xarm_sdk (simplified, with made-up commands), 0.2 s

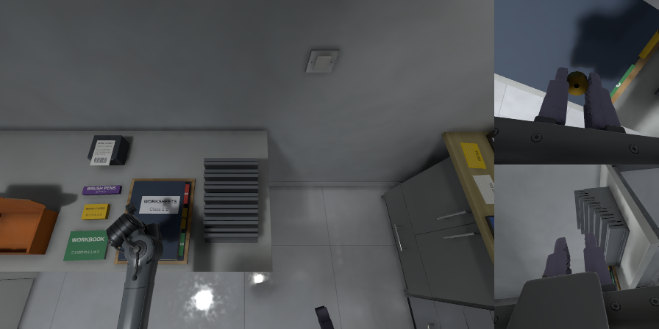R 108 -211 151, 97 25 -3, 0 -10 -99, 20. L 312 319 83, 0 0 -100, 26 -97 0, 22. Base. Head 0 66. Camera 220 0 922, 41 0 -91, 0 -100 0
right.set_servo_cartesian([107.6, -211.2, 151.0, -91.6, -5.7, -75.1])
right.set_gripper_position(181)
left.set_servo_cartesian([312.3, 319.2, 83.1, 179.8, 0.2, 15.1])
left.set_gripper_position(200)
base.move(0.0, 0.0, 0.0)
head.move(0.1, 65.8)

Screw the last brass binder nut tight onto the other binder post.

right.set_servo_cartesian([107.6, -211.2, 150.9, -91.5, -5.7, -75.2])
left.set_servo_cartesian([333.3, 365.2, 89.0, 180.2, 0.0, 24.2])
left.set_gripper_position(0)
base.move(-0.1, 0.1, 0.0)
